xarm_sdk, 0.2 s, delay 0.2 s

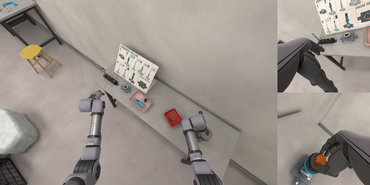R 330 -452 138, 0 0 -100, -55 -83 0, 31, tips 12 23 124, 22 68 126, 5 69 125, -12 43 56, -28 40 51. L 571 262 217, 0 0 -100, -100 0 0, 96, tips 15 12 123, 26 -105 124, 5 -106 125, -16 -106 122, -40 -102 103. Base. Camera 223 -2 1034, 45 -2 -89, -4 -100 0
right.set_servo_cartesian([330.3, -452.1, 138.5, 179.9, -0.2, -33.6])
right.set_gripper_position(271)
right.move_thumb(12.1, 22.8, 124.2)
right.move_index(22.3, 67.8, 125.7)
right.move_middle(5.0, 68.9, 125.5)
right.move_ring(-11.8, 42.7, 56.2)
right.move_little(-27.6, 39.7, 51.1)
left.set_servo_cartesian([571.0, 262.0, 216.7, 180.0, 0.0, -90.0])
left.set_gripper_position(850)
left.move_thumb(15.0, 12.0, 123.1)
left.move_index(25.9, -105.4, 124.4)
left.move_middle(5.0, -106.2, 125.3)
left.move_ring(-16.1, -106.3, 121.7)
left.move_little(-39.7, -102.0, 103.2)
base.move(0.0, 0.0, 0.0)

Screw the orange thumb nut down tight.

right.set_servo_cartesian([335.1, -441.2, 196.0, 180.0, -0.3, -24.8])
right.set_gripper_position(535)
right.move_thumb(14.7, 7.8, 124.2)
right.move_index(24.0, 85.1, 125.8)
right.move_middle(5.0, 86.6, 125.6)
right.move_ring(-11.6, 41.1, 64.3)
right.move_little(-27.2, 37.9, 59.5)
left.set_servo_cartesian([571.1, 261.8, 216.8, 180.0, 0.0, -90.0])
base.move(0.0, -0.2, 0.0)
